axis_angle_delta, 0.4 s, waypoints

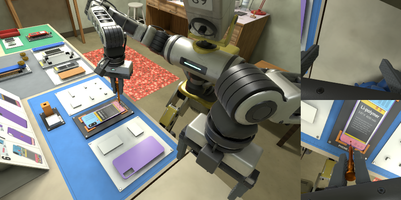R 350 -163 101, 0 0 -100, 55 -84 0, 13. L 450 250 177, 0 0 -100, 0 100 0, 110. Base. Camera 661 275 523, -56 -49 -66, -68 73 4

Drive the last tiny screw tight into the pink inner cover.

right position: 0.2 -0.1 -0.1; rotation: 0.00 0.00 1.00 51.5; gripper: 0.0
left position: 0.0 0.0 0.0
base: 0.0 0.0 0.0
